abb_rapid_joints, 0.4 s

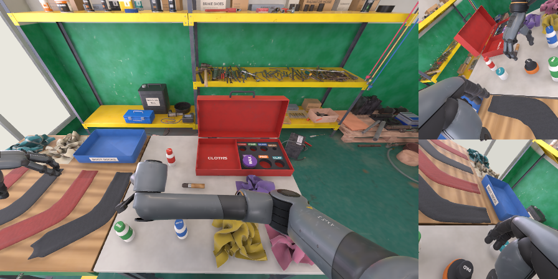R joints 50 7 -71 101 22 -77 50, 421 226 944, 0 -1 -100, 71 70 -1, 72, tips 17 2 124, 28 91 125, 6 91 124, -13 40 67. L joints -18 62 42 106 98 -93 -46, 394 531 1056, 0 1 -100, -69 72 1, 96, tips 17 13 122, 29 -106 123, 6 -107 125, -18 -107 121. Torso joints 700. Base. Head 0 42. Camera 134 1 1461, 74 0 -67, 0 -100 0
T_ROB_R: MoveAbsJ [50.3,6.8,-71.2,101.5,22.0,-77.4,50.2], vmax, fine, tool0;
T_ROB_R: g_MoveTo 72.3;
T_ROB_R: Set_thumb [16.6,2.4,123.7];
T_ROB_R: Set_index [27.6,91.0,124.6];
T_ROB_R: Set_middle [5.6,91.3,124.3];
T_ROB_R: Set_ring [-13.1,40.2,66.6];
T_ROB_L: MoveAbsJ [-17.7,62.3,42.1,106.1,97.7,-93.4,-46.5], vmax, fine, tool0;
T_ROB_L: g_MoveTo 96.0;
T_ROB_L: Set_thumb [16.9,12.7,121.9];
T_ROB_L: Set_index [29.1,-106.0,123.5];
T_ROB_L: Set_middle [5.6,-107.0,124.6];
T_ROB_L: Set_ring [-18.0,-107.0,121.0];
Set_torso [699.7];
Set_base [0.0,0.0,0.0];
Set_head [0.1,42.1];

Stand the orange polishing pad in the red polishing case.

T_ROB_R: MoveAbsJ [50.1,5.6,-72.0,100.2,21.1,-76.8,50.9], vmax, fine, tool0;
T_ROB_R: g_MoveTo 72.5;
T_ROB_R: Set_thumb [16.8,2.1,123.7];
T_ROB_R: Set_index [27.5,90.8,124.6];
T_ROB_R: Set_middle [5.6,91.8,124.3];
T_ROB_R: Set_ring [-13.2,40.2,66.7];
T_ROB_L: MoveAbsJ [-17.7,62.3,42.1,106.0,97.7,-93.4,-46.5], vmax, fine, tool0;
T_ROB_L: Set_thumb [16.8,12.6,122.0];
T_ROB_L: Set_middle [5.6,-106.9,124.6];
Set_base [-0.1,0.0,0.0];
Set_head [0.0,42.0];
